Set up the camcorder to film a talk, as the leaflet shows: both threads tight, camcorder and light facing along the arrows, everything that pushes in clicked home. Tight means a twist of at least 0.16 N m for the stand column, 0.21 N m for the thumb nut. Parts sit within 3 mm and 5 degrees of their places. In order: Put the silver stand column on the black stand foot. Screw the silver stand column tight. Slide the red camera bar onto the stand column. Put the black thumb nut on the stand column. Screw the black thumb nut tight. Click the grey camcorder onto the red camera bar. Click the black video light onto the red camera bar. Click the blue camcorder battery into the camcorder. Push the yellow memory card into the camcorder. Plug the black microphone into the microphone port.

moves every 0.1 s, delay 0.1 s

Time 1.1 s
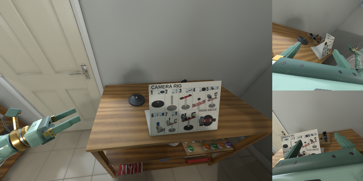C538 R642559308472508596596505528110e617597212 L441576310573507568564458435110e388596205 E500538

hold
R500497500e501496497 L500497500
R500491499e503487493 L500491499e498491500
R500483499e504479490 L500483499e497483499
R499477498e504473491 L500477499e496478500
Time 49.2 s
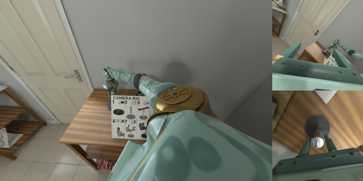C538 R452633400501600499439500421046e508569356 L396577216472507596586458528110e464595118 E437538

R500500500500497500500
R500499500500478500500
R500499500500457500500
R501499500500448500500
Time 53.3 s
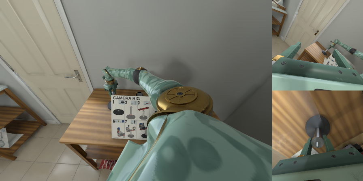C538 R452634400501600499556500583037e508562358 L396577216472507596586458528110e464595118 E437538

R501499498500551500500
R501499498500550500500
R501499498500552500500
R501499498500551500500
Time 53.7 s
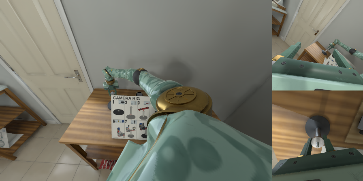C538 R452634400501600499595500530037e508563357 L396577216472507596586458528110e464595118 E437538

R500499498500550500500e500507498
R500499498500551500500
R500499498500549500500
R500499498500541500500
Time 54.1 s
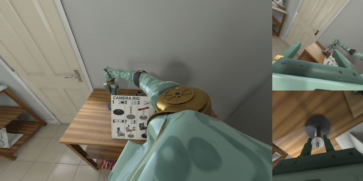C538 R452634400501600500585499447037e508565357 L396577216472507596586458528110e464595118 E437538

R500499498500531500500
R500499499500527500500
R500499499500526500500
R500499499500526501500
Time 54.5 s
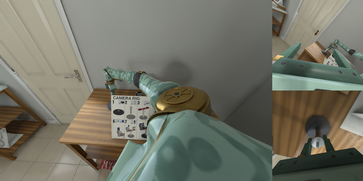C538 R452634400501600500546499411037e508566357 L396577216472507596586458528110e464595118 E437538

R500499499500527501500
R500499499500526500500
R500499499500526500500
R500499499500526500500
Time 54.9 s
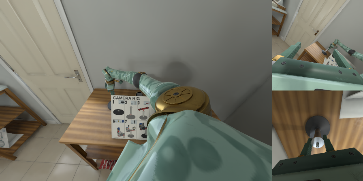C538 R452634400501600499508499400037e508567356 L396577216472507596586458528110e464595118 E437538

R500499499500524500500
R500499499500516500500
R500499499500495500500
hold
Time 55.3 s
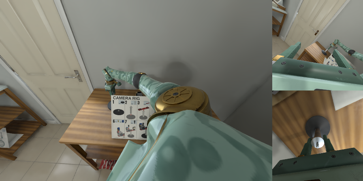C538 R452634400501600499476500403037e508568356 L396577216472507596586458528110e464595118 E437538

hold
hold
hold
R500499499500507500500
R500499499500516500500
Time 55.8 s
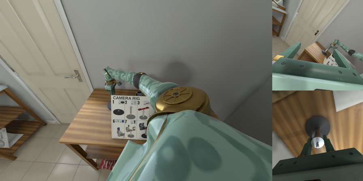C538 R452634400501600499483499401037e508568356 L396577216472507596586458528110e464595118 E437538

R500499499500520500500
R500499500500519500500
R501499499500513500500
hold
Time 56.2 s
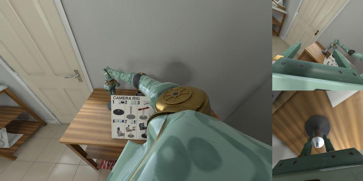C538 R452634400501600499461500408037e508568356 L396577216472507596586458528110e464595118 E437538

hold
hold
R500499500500502500513
hold
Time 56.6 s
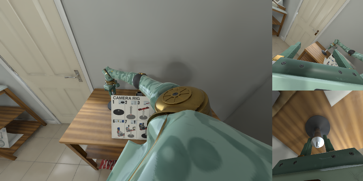C538 R452634400501600499457500410037e508568356 L396577216472507596586458528110e464595118 E437538

hold
hold
R501494500
R501483500
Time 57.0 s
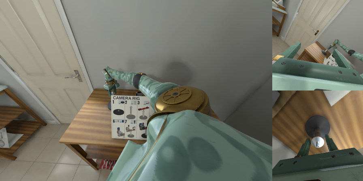C538 R452634400501600499456500410050e508568356 L396577216472507596586458528110e464595118 E437538

R503475500500499500500
R507471499500496500500
R514474500501490500500
R525480500502483500500
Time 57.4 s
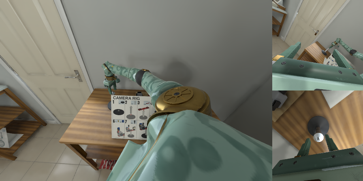C538 R453624400501600500458500409050e512564358 L396577216472507596586458528110e464595118 E437538

R534489501502478499500
R541497501503474498500
R544503501503471498503
R545505501503470498500
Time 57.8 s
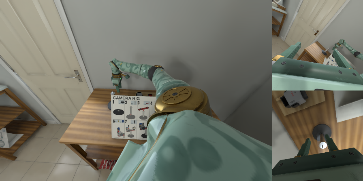C538 R467619400501600505489505401050e529560361 L396577216473507596586458528110e464595118 E437538

R545507501503470498500
R544508501503471498500
R544509501503471497505
R544510501503471496500
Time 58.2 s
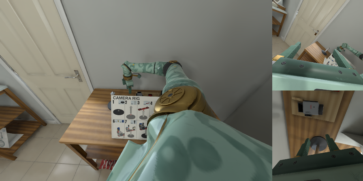C538 R489622401500599511540510409058e548553359 L396577216473507596586458528110e464595118 E437538

R544513501503471496500
R544516501503471496500
R543520501503472495503
R543524501504472495500
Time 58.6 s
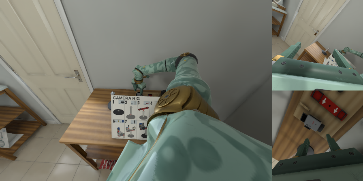C538 R509629402501599516577510437061e560543356 L396577216473507596586458528110e464595118 E437538

R541526501504473495500
R540529501503474495500
R537530501503476495500
R534530501503478495500
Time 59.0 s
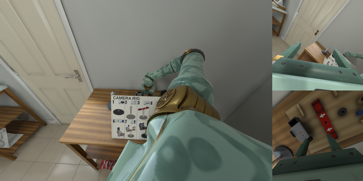C538 R527641402500598521596505473061e564538353 L396577216472507596586458528110e464595118 E437538

R527525501502482496500
R519518501502487497500
R512512500501493498500
R505504500501497499500
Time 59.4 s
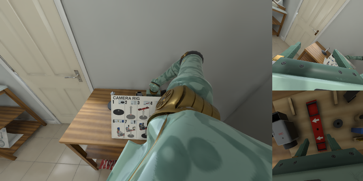C538 R538651402500597524600500498061e564540354 L396577216472507596586458528110e464595118 E437538

R501500500
hold
hold
R499507501499501500500
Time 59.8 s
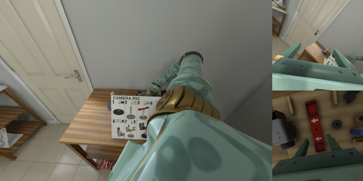C538 R538652402500597525600500499061e564540354 L396577216472507596586458528110e464595118 E437538

R499514503
R500516503500501500500
R500514502
R500512502
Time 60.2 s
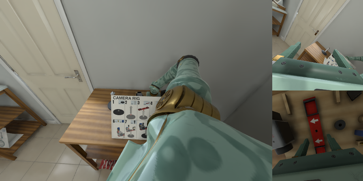C538 R538657403500597524600500498061e562545355 L396577216472507596586458528110e464595118 E437538

R500510501
R500505501
hold
hold
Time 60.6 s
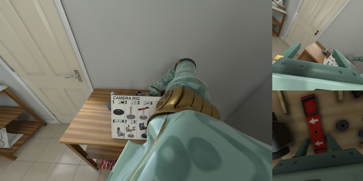C538 R538661404501597524600500498061e560548355 L396577216472507596586458528110e464595118 E437538

R500499500500500500460
R500499500500500500460
R500500500500500500460
R500500500500500500490
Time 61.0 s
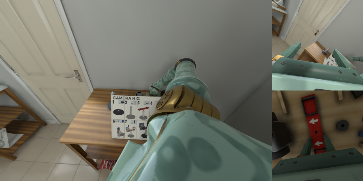C538 R538661404501597524600500498039e560548355 L396577216472507596586458528110e464595118 E437538

R500500500500500500490
R500500500500500500490
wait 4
R499488499
R498476499500499500500
R494469500500497500500
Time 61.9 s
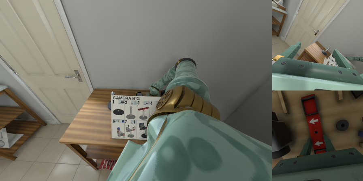C538 R538659404501597524600500498039e561547355 L396577216472507596586458528110e464595118 E437538

R489467501499494500500
R482465501498491499500
R475464502498488499500
R469463502499484499500
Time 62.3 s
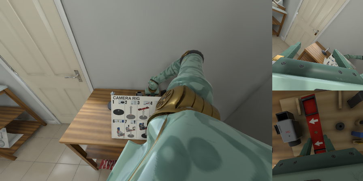C538 R533645404499597522600499507039e564538353 L396577216472507596586458528110e464595118 E437538

R465462502499482499500
R461465502498481499500
R456468503498479500500
R453474504498477500500
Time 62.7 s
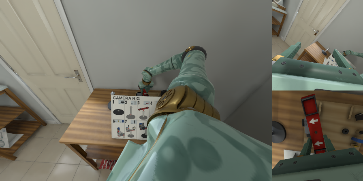C538 R518629405495598519594498533039e564535353 L396577216472507596586458528110e464595118 E437538

R452478504499476500500
R450482503500474501500
R450486503500474501500
R448489504500474501500e465532510
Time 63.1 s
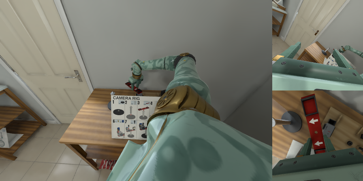C538 R496619406489599513576500565039e557545357 L396577216472507596586458528110e464595118 E437538

R447492504501474502500e460525509
R447494503502474502500
R447497502502474502500
R450499503502475503500
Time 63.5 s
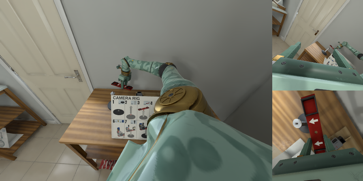C538 R473616408483598507544501590039e540557360 L396576216472507596586458528110e464595118 E437538

R454501503502477503500
R465501503502482503500
R477501502502488502500
R489501501502494501500
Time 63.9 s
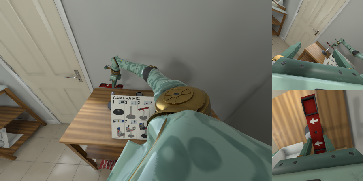C538 R453616409477597501511501599039e520560360 L396577216472507596586458528110e464595118 E437538

R497500500501498501500
hold
hold
hold
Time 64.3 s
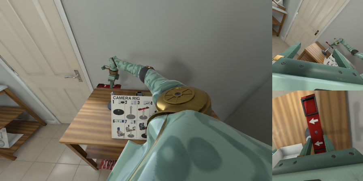C538 R450617409476597501505500600039e516561360 L396576216472507596586458528110e464595118 E437538

R507500492
R513501483
R516501480
R516501480
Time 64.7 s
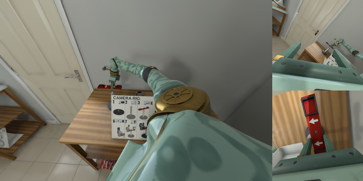C538 R453617406476597502505499600039e523561360 L396577216473507596586458528110e464595118 E437538

R511504485
R506507491
R503508496
R501508499
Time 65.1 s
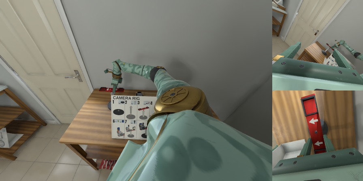C538 R457619400476597502505500600039e532561361 L396576216472507596586458528110e464595118 E437538

R500508500
R500506500
R500503499
hold
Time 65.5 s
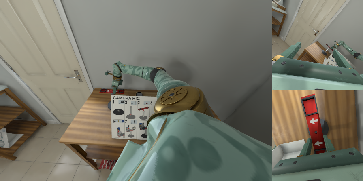C538 R458623400476597501505500600039e532563360 L396576216472507596586458528110e464595118 E437538

hold
hold
R500503500
R500507500
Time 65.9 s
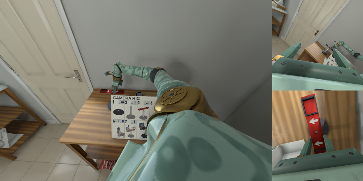C538 R458623400476597501505500600039e532563360 L396576216472507596586458528110e464595118 E437538

R500508500
R500507500
R501504500
hold
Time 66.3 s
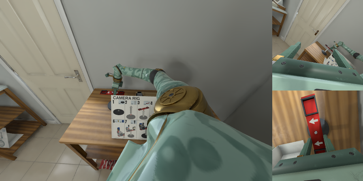C538 R457627400476597501505500600039e531564360 L396576216472507596586458528110e464595118 E437538

R501501500500499500500
hold
hold
R500499500500500500500
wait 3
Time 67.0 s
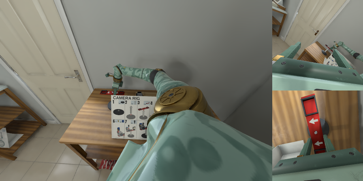C538 R457627400475597501504500600039e531564360 L396576216472507596586458528110e464595118 E437538

R500500500500500500513
hold
hold
hold
R501499500
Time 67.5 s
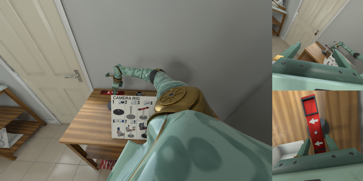C538 R457627400475597501504500600052e531564360 L396576216472507596586458528110e464595118 E437538

R504491500500501500500
R507482500500503499500
R519482500498507499500
R533490502497513498500
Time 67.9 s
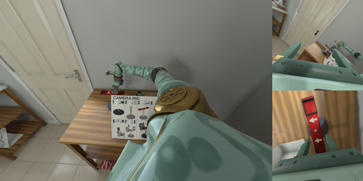C538 R460622400476597501508501600052e533562360 L396576216472507596586458528110e464595118 E437538

R544497504495519497500
R551501506494522497500
R553504506495523497500
R553506505495524496500
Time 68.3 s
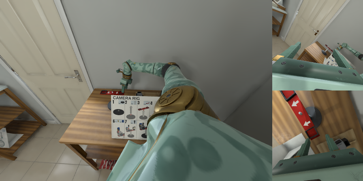C538 R477621401480598501533506594052e546556359 L396576216473507596586458528110e464595118 E437538

R554507505495524496500
R552508505496523497500
R553509505496523496500
R552510505496523496500
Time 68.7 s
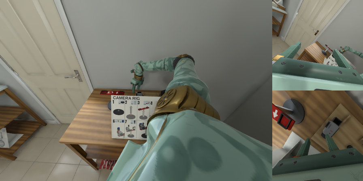C538 R503624404486599501568509572052e558545356 L396576216473507596586458528110e464595118 E437538

R552513505497523497500
R552516505498523497500
R549518505498521496500
R548522505498521496500
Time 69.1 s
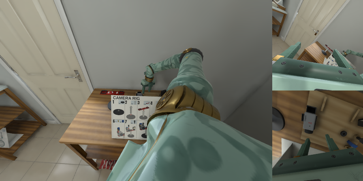C538 R526631407492600501590507544052e563537354 L396576216472507596586458528110e464595118 E437538

R547526504498521496500
R544528504499520497500
R541530504499519497500
R537529504500517497500
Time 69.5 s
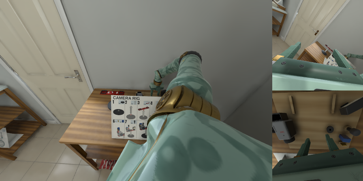C538 R547643409497600500599503513052e563540354 L396576216472507596586458528110e464595118 E437538

R528524503500512497500
R520518502500508498500
R511510501500505499500
R504503500
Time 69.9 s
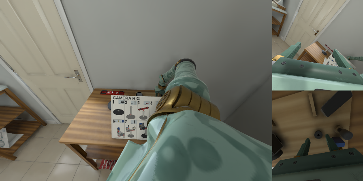C538 R558652410500600500600500496052e560549355 L396576216472507596586458528110e464595118 E437538

hold
hold
hold
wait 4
R499509500
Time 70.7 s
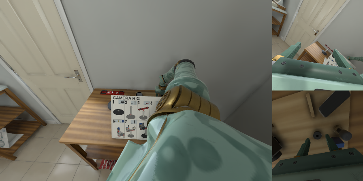C538 R558652410500600500600500495052e560550355 L396576216472507596586458528110e464595118 E437538

R499518501
R499520500
R500515500
R500508500
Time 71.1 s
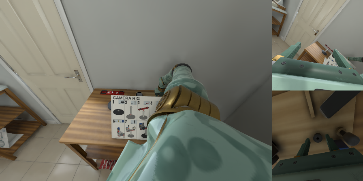C538 R558659410500600500600500495052e558556355 L396576216472507596586458528110e464595118 E437538

hold
hold
R500499500500500500460
R500499500500500500460
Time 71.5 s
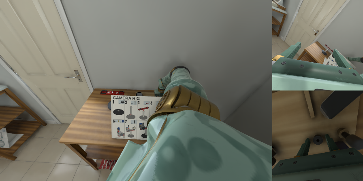C538 R558661410500600500600500495052e557558355 L396576216472507596586458528110e464595118 E437538

R500500500500500500460
R500500499500500500490
R500500499500500500490
R501500500500500500490
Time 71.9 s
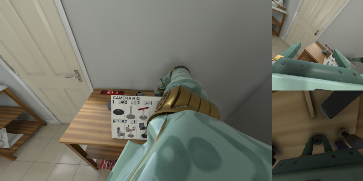C538 R558661410500600500600500495030e557558356 L396576216472507596586458528110e464595118 E437538

hold
R500500500
hold
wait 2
R499488499
